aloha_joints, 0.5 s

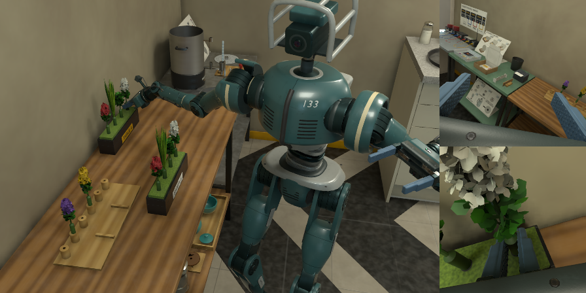R joints 152 137 -75 39 -122 39 -50, -73 -913 107, 24 -81 -53, -96 -29 0, 14. L joints -35 43 81 140 -59 61 -18, 298 339 471, 82 -56 -12, -56 -83 4, 110. Torso joints 447. Base. Camera 1188 451 1080, -69 -46 -56, -55 83 0
[-0.608, 0.756, 1.421, 2.445, -1.027, 1.073, -0.320, 1.00, 2.659, 2.396, -1.314, 0.684, -2.133, 0.685, -0.871, 0.12, 0.447, 0.000, 0.000, 0.000]

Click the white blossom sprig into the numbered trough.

[-0.608, 0.756, 1.421, 2.445, -1.027, 1.073, -0.321, 1.00, 2.661, 2.395, -1.311, 0.685, -2.126, 0.681, -0.879, 0.24, 0.447, 0.000, 0.000, 0.000]
